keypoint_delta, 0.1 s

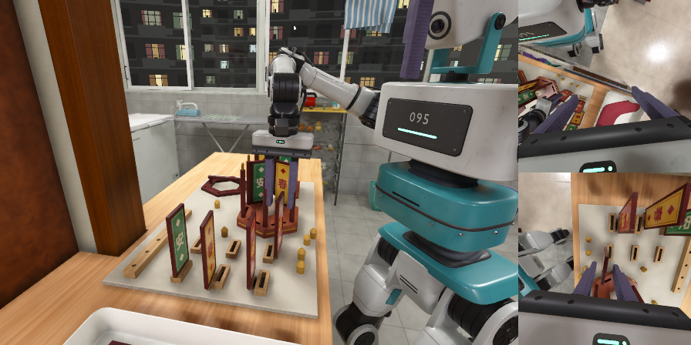R 53 279 569, 0 100 0, -96 0 28, 38. L 230 -13 323, 0 100 0, 30 0 -95, 128. Base. Camera 442, 0 34 94, 100 -1 0

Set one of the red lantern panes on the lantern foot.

R500500500463500511536501489 B500500500
